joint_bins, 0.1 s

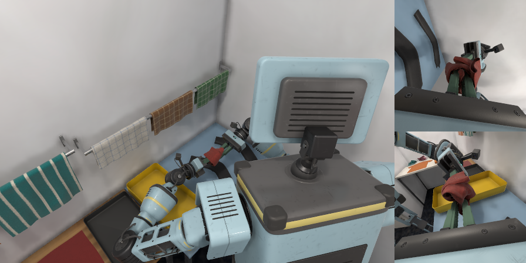R joints 62 -3 -32 76 87 -92 115, 449 111 212, -41 83 -38, 90 44 0, 11. L joints 24 56 -23 125 -72 25 -169, 429 156 217, 46 -87 -14, -29 -30 91, 8. Torso joints 464. Base. Camera -265 391 1099, 70 -17 -70, -21 -98 2

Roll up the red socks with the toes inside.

128 128 128 128 128 128 128 21 128 128 128 128 128 128 128 21 128 128 128 128
